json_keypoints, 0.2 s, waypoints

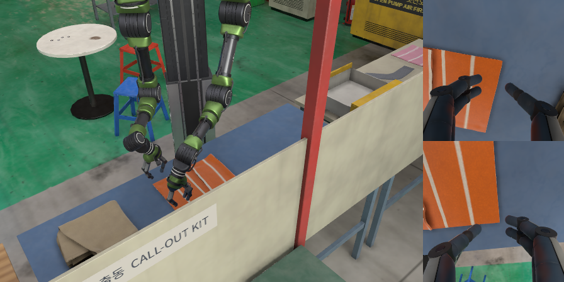R 342 -243 100, -2 3 -100, 41 -91 -3, 41, tips 0 -30 145, 12 28 146, -12 28 146. L 550 -148 100, -4 6 -100, 51 -86 -7, 40, tips 0 29 146, 12 -28 147, -12 -28 146. Base. Camera 1833 -188 1367, -79 12 -60, 18 98 -4
{"right": {"points": [343.9, -245.9, 220.4, 329.5, -215.2, 101.4, 354.3, -270.5, 99.6], "thumb": [0.0, -29.5, 145.4], "index": [11.5, 28.3, 146.5], "middle": [-11.5, 28.1, 146.3]}, "left": {"points": [554.3, -155.6, 219.5, 565.2, -173.6, 97.6, 534.8, -122.3, 102.0], "thumb": [0.0, 28.8, 145.8], "index": [11.5, -28.0, 146.5], "middle": [-11.5, -28.1, 146.5]}, "base": [0.0, 0.0, 0.000]}

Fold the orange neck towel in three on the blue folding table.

{"right": {"points": [336.1, -235.5, 225.1, 322.6, -206.1, 105.6, 347.4, -261.4, 104.6], "thumb": [0.0, -29.9, 145.3], "index": [11.5, 28.3, 146.4], "middle": [-11.5, 28.1, 146.2]}, "left": {"points": [546.7, -144.9, 224.3, 558.3, -164.1, 102.7, 528.1, -112.9, 106.3], "thumb": [0.0, 29.1, 145.3], "index": [11.5, -27.9, 146.4], "middle": [-11.5, -27.9, 146.5]}, "base": [-1.2, 1.5, 0.001]}
